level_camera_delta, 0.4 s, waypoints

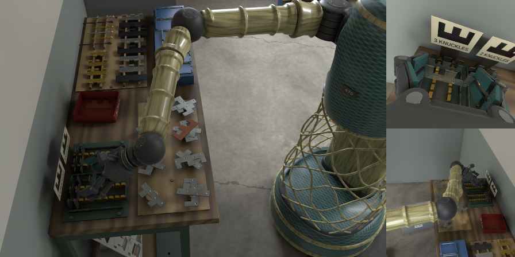R -316 958 666, -82 57 -4, -5 -1 100, 99. Camera 1038, -1 74 67, 100 1 0

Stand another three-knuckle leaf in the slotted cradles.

R471514490498496520491
